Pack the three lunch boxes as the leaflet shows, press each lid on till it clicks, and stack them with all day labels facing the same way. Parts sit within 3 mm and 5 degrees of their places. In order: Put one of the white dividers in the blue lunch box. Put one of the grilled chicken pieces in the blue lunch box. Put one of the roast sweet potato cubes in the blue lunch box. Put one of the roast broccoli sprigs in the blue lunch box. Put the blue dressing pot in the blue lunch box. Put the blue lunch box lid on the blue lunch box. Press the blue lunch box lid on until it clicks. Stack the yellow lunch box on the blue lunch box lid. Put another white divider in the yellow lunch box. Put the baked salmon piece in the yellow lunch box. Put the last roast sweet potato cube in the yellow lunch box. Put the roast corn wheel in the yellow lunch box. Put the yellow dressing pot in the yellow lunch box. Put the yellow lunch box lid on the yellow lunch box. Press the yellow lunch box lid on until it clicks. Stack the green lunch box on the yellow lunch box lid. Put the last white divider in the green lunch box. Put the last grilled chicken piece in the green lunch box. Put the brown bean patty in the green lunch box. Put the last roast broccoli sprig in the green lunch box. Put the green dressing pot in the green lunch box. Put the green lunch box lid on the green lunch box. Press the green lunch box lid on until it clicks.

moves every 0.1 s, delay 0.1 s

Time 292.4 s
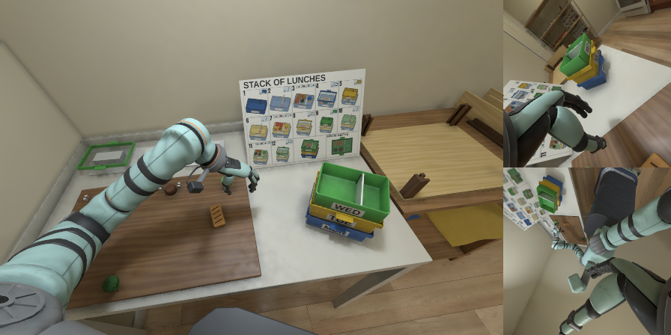C548 R613488216431459559442580488081t513490603i518589604m503590605e619545174 L485616326496600500403496475046t513490605i520432606m506431606e409602293 E516542

L467525487498495503500
L472521489499495503500
L480516492499496502500
L487510495499498501500
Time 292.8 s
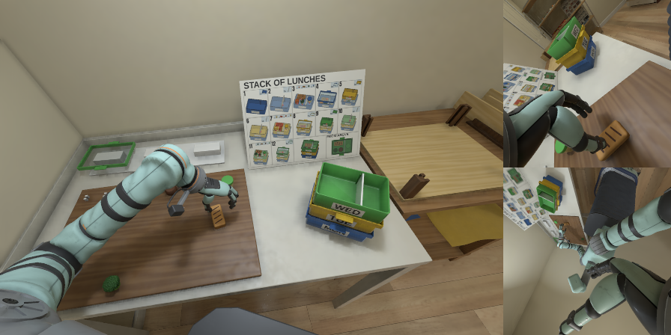C548 R613489216431459559442580488081t513490603i518589604m503590605e619545174 L472627321491600497406491467046t513490605i520432606m506431606e399606279 E516542

L493504497
L497501498500500501500
hold
L499498500
